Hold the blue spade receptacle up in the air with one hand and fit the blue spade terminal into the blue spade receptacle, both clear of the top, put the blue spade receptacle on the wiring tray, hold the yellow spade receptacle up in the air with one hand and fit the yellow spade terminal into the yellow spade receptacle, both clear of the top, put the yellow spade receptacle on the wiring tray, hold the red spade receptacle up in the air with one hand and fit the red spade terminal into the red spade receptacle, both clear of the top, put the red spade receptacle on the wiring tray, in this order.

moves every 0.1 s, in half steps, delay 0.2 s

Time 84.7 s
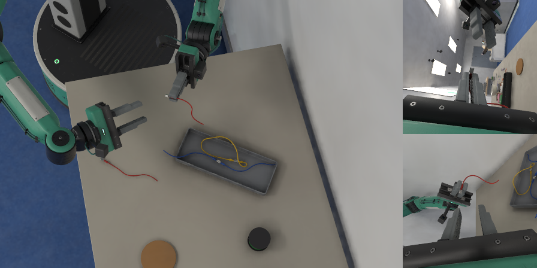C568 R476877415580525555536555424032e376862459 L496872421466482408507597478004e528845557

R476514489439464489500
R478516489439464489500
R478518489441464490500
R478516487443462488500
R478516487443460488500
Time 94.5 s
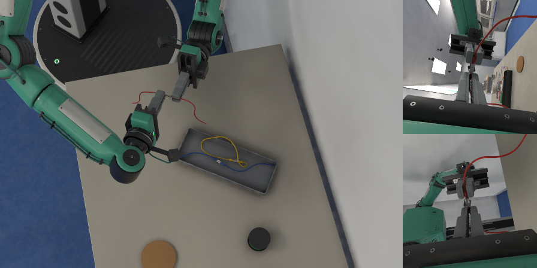C568 R489873426532520593506597477005e403843434 L498872421468482407508597478004e529845557

R524490495
R524490495
R521490496
hold
hold
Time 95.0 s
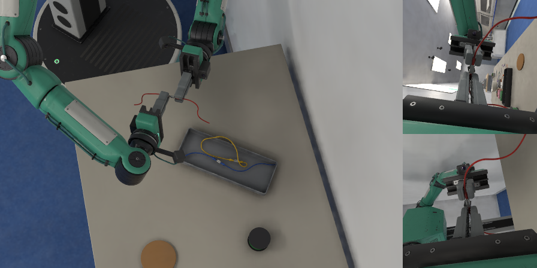C568 R492873425531521593506597477005e406843434 L499872421469482407508597478004e529845557

R505494503
R497496505
R491496506
R488496508
R488498510
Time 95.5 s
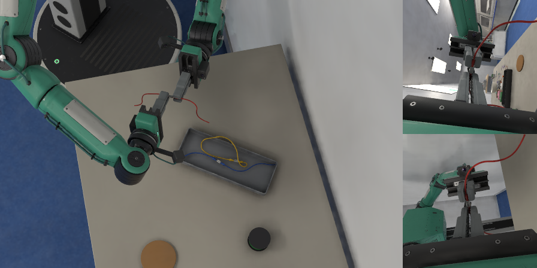C568 R490873425532520592506597476005e403843434 L498872421467482407508597478004e529845557

R490500510
hold
R496498507
hold
hold
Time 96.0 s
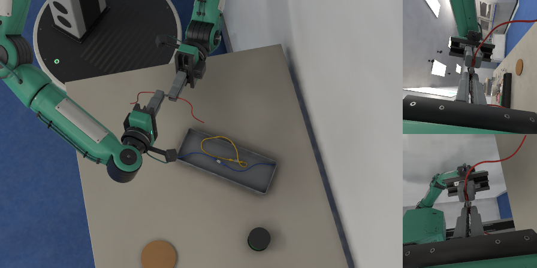C568 R488873426534520592506597476005e400843435 L496872422465482408507597478004e529845557

R499498506
R501498506 L502496500500498500515
hold
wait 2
L499498506
L503500517
